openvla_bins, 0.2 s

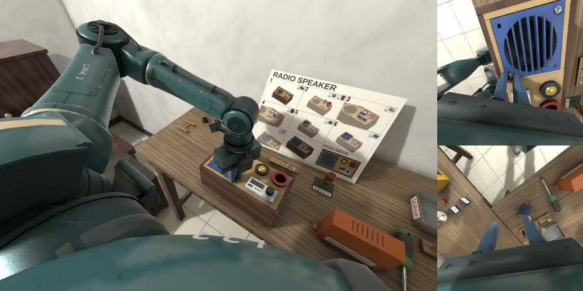R 531 253 109, 0 70 71, -52 -61 60, 49. L 47 89 481, 1 71 70, 89 -33 32, 13. Base. Head 37 45. Camera 1319, 0 -71 -71

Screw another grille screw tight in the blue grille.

128 128 128 128 128 128 113 129 127 129 128 69 69 29 128 128 128 128 128
